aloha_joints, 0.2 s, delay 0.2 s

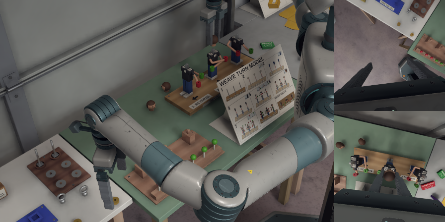R joints 93 87 -94 109 -90 89 56, 453 -569 232, 0 0 -100, -56 -83 0, 39. L joints 101 56 -84 87 -85 105 -147, 629 427 380, 0 0 -100, 0 -100 0, 128. Torso joints 781. Base. Camera 304 1227 1357, 16 -74 -65, -98 -17 -5
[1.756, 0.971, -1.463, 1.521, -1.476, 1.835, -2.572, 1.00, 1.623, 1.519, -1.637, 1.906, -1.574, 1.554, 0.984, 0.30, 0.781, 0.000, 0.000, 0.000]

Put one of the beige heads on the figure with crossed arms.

[1.756, 0.971, -1.463, 1.520, -1.476, 1.835, -2.573, 1.00, 1.612, 1.517, -1.642, 1.909, -1.587, 1.536, 1.010, 0.23, 0.781, 0.000, 0.000, 0.000]
